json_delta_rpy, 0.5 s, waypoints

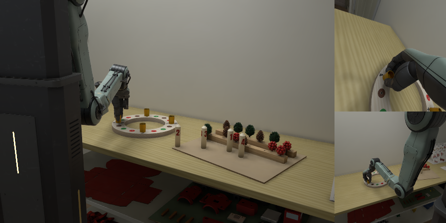R 617 83 56, 0 1 -100, 95 32 0, 20, tips 19 37 148, 32 76 150, 8 77 149, -13 50 68. Base. Camera -813 -559 506, 93 26 -26, 27 -96 1

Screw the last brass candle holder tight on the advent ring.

{"arm": {"position": {"x": 0.1, "y": 0.6, "z": -0.2}, "rotation": {"roll": -0.1, "pitch": -0.1, "yaw": -36.1}, "grip": 0.05, "thumb": {"thumb_x": 1.6, "thumb_y": 13.4, "thumb_z": -3.8}, "index": {"index_x": -1.8, "index_y": -7.1, "index_z": -2.1}, "middle": {"middle_x": -0.3, "middle_y": -7.0, "middle_z": -2.7}, "ring": {"ring_x": 0.0, "ring_y": 1.9, "ring_z": -0.8}}}
